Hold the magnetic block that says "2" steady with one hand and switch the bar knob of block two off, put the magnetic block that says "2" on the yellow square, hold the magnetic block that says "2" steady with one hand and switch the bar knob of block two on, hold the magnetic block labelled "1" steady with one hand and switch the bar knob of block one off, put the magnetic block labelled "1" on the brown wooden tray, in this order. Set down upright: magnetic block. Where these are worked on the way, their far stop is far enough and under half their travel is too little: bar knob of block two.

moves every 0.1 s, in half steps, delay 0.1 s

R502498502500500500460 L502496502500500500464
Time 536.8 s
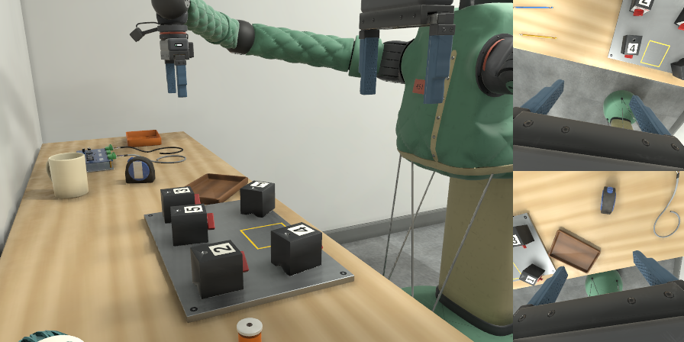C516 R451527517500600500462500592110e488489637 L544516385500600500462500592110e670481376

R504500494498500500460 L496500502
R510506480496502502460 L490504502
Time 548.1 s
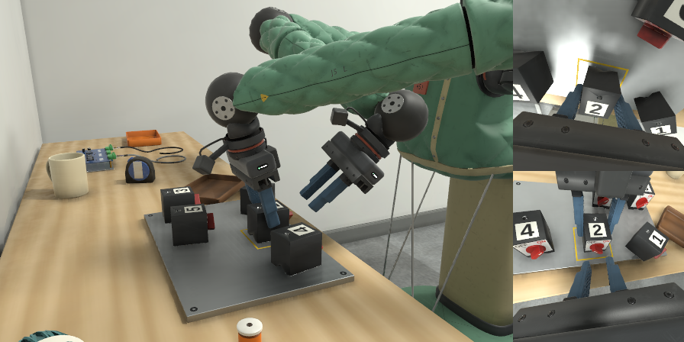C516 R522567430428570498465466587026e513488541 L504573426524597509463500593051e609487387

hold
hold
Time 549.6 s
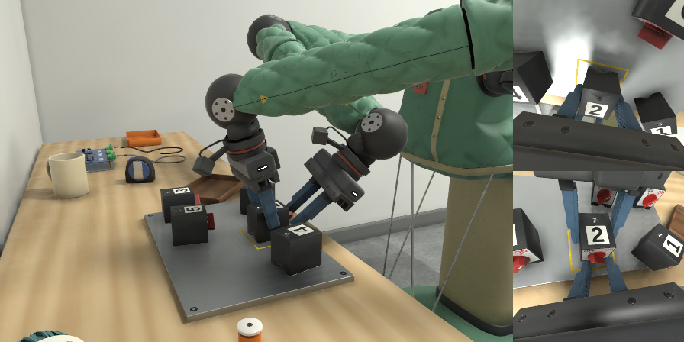C516 R514575430428570499465466587026e511492542 L504573426524597510463500593050e609488387

R502496502500500500474
hold
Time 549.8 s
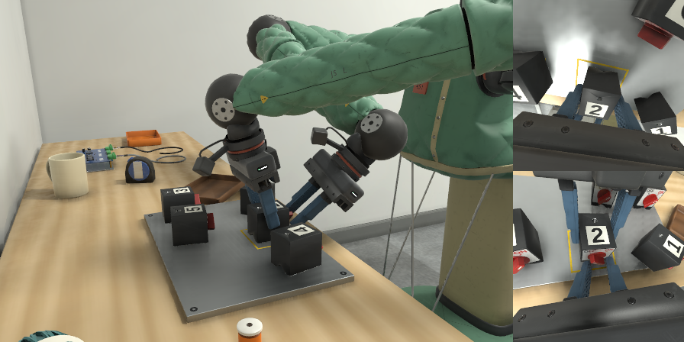C516 R514575430428570498465466587026e511492542 L504573426524597510463500593050e609488387

hold
R500500502
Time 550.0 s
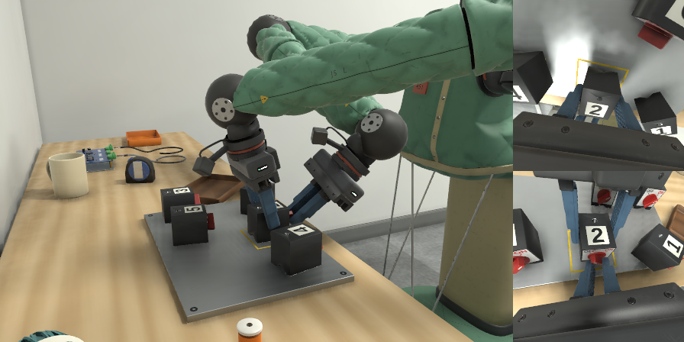C516 R514575430428570499465466587008e511492542 L504573426524597510463500593050e609488387

R500500502498500498500
R500500502492500496500
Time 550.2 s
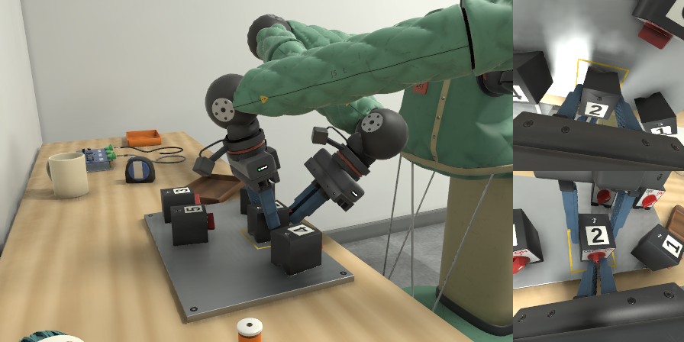C516 R514575430428570499465465587008e511492542 L504573426524597510463500593050e609488387

R500500502484500492500
R500500500474500488500
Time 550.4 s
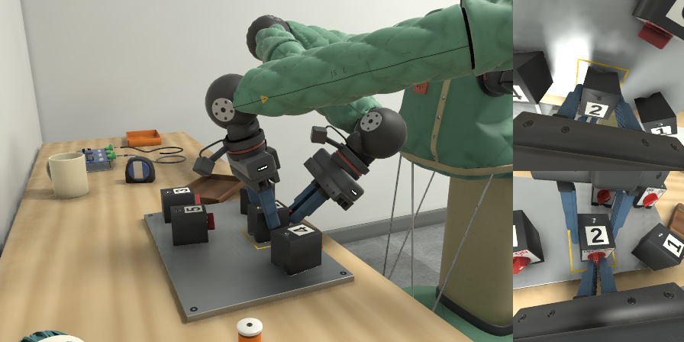C516 R514575430429570497465469588008e511492543 L504573426524597510463500593050e609488387

R500500500466500486500
R500500500462500484500e464534552 L500496504
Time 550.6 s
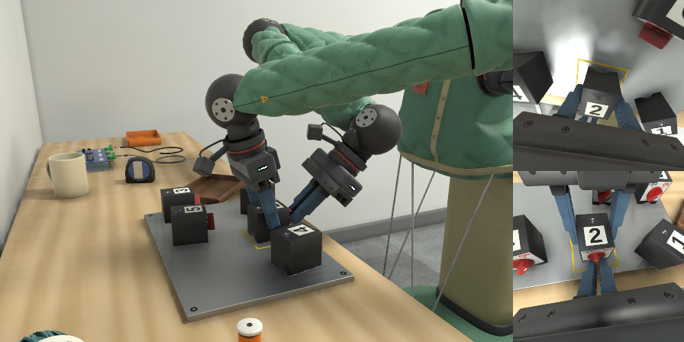C516 R514575430432573489463479591008e508494546 L504573426524597510463500593050e609488387

R500500500460500482500
R500500500460502482500
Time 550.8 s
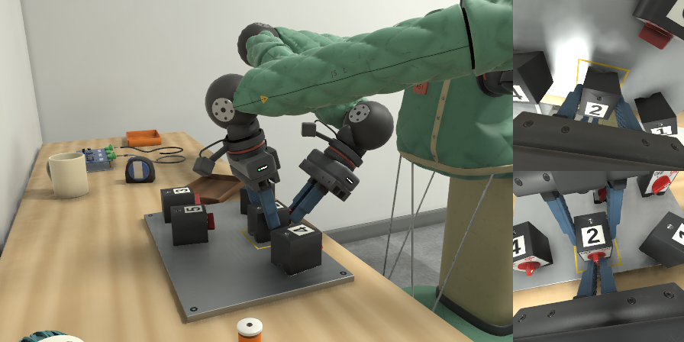C516 R514575430436574479462494592008e504496552 L504573426524597510463500593050e609488387

R502500500460502484500 L502496504
R502498500460500484500e472550550
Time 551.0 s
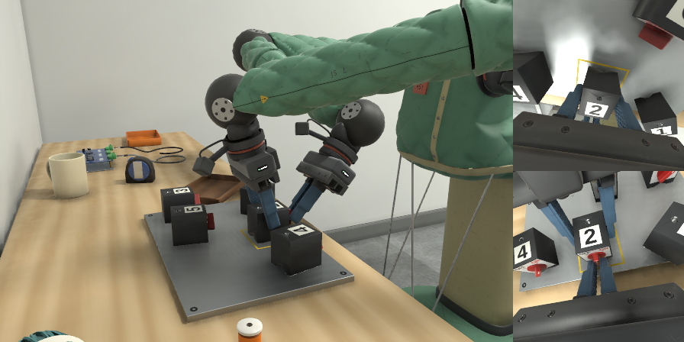C516 R514575429440574469463509592008e500500558 L504573426524597510463500593050e609488387

R502498500462500484500 Le486504506
R500498500462500484500
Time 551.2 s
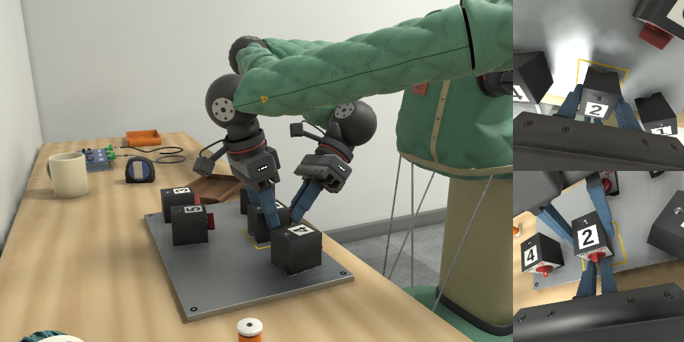C516 R514575429444572459463523590009e497504563 L504573426524597510463500593050e609488387

R500498500460500484500
R500498500460500482500
